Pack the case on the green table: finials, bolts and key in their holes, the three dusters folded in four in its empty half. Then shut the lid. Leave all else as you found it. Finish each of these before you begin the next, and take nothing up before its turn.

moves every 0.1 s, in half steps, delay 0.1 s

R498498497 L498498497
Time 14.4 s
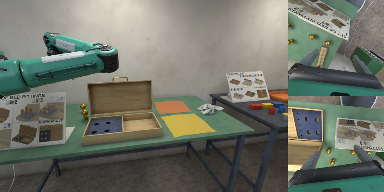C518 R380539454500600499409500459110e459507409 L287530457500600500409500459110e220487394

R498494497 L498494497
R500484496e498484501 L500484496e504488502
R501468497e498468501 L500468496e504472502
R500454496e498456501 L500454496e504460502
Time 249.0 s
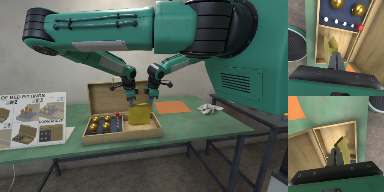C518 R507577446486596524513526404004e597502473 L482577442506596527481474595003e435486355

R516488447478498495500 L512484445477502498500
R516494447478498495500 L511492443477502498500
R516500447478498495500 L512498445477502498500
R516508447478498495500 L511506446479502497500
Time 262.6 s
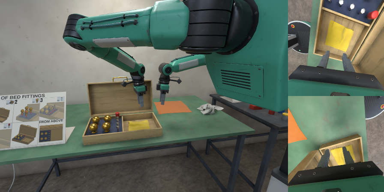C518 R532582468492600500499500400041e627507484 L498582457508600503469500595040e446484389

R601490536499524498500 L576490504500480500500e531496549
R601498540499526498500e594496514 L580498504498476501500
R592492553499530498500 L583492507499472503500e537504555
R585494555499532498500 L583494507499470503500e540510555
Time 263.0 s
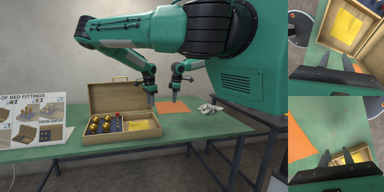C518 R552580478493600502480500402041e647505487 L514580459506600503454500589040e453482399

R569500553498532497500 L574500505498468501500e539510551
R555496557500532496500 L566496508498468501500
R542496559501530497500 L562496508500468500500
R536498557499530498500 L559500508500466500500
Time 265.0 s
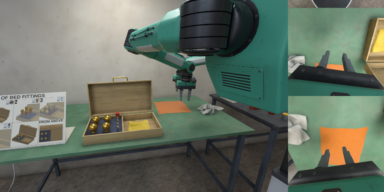C518 R569580534500600500402500478041e649506487 L567580473500600500400500499040e492490431

R477496524500522500500 L519498512500484500500
R485496517500516500500 L514498508500490500500
R492498505 L507498503500494500500
hold
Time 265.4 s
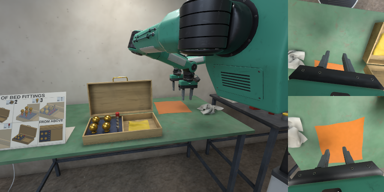C518 R565580538500600499400500490041e642505487 L571581476500600500401500490040e496491433

hold
hold
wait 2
R498498497 L495498496
hold
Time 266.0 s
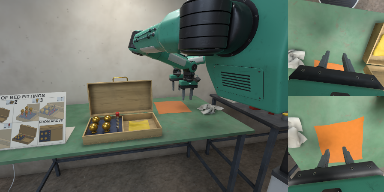C518 R565580538500600500401500490041e642505487 L570581475500600500401500490040e496491433

hold
R498496497
hold
hold
B505499500
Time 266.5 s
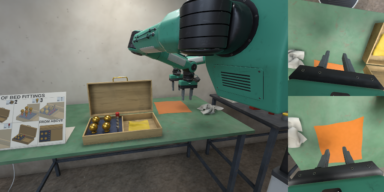C518 R565580538500600500401500490041e642505487 L570581475500600500401500490040e495491433

B514496500
B525494500
R500504504500500500500 B534491500
R500504504 B541490500
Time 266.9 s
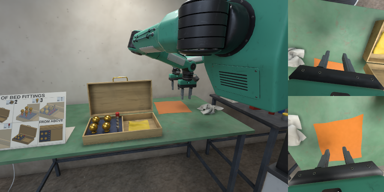C518 R564580544500600500401500490041e640506496 L569580482500600500401500490040e494491442

R500500500 B546488501
B548488501
B548488501
B545489500
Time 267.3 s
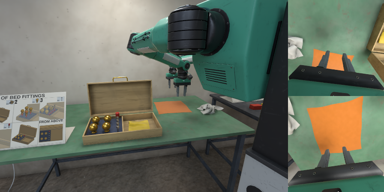C518 R560581565500600500401500490041e637505516 L566581502500600500401500489040e491491461

B540490500
B533492500
B524494500
B513497500
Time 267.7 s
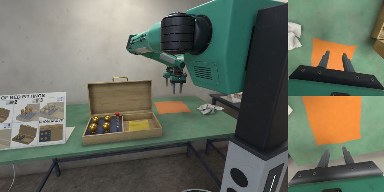C518 R558581581500600500401500490041e635505531 L563581518500600499401500489040e488490476

hold
hold
hold
hold
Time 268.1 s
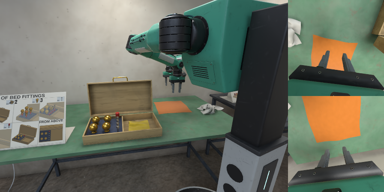C518 R557580582500600500401500489041e635505532 L563580519500600500401500489040e488490477

hold
hold
hold
hold
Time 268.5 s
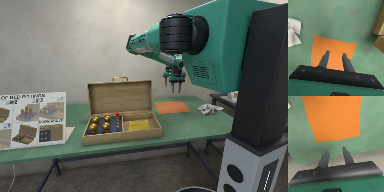C518 R557581582500600500401500489041e634505532 L563581520500600500401500489040e488491477

hold
hold
R499512498 L499514498
R496528498 L500530500
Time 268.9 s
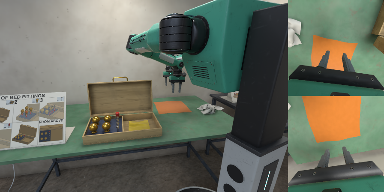C518 R557580582500600500401500489041e634506532 L563581520500600500401500489040e488491477

R496548498 L500548500
R496560500 L498562501
R496574500 L498576501e517550501
R493580500 L499582503e522554501
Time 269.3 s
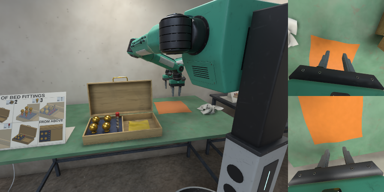C518 R557592583500600500401500490041e630513529 L563592520500600499401500489040e491500477

R493578500 L498578504e521552499
R494570499 L499570503e521548499
R494552499 L500554500
R496536498 L500538500
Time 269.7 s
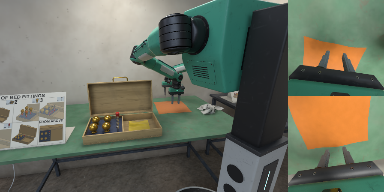C518 R555608583500600500401500490041e622521526 L563608521500600499401500489040e495509477

R499516498 L499518498
hold
hold
hold
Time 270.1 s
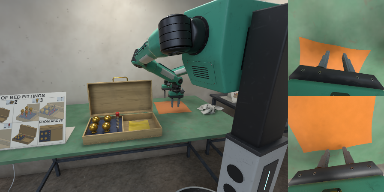C518 R555611583500600500401500490041e621522525 L563612522500600500401500489040e495511477

L499498498
hold
R500500496 L499502498
R500508496 L501510497
R500518496 L501520497
R501526497 L501528497
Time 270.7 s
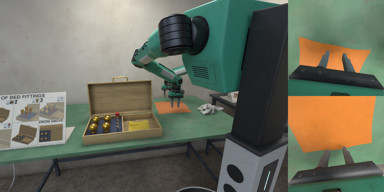C518 R555613583500600500401500490041e619524524 L563613522500600500401500489040e496512477

R500532496 L499532498502502499500
R500534493 L499534498
R501528494 L498532497
R501522494 L499524498e513514499
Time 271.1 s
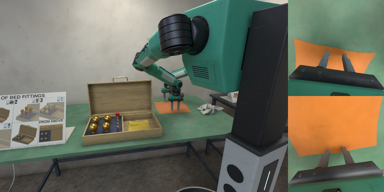C518 R555620583500600500401500490041e615528521 L563620522500600500400500490040e498517476

R501512494 L501514497
hold
R502498496
hold
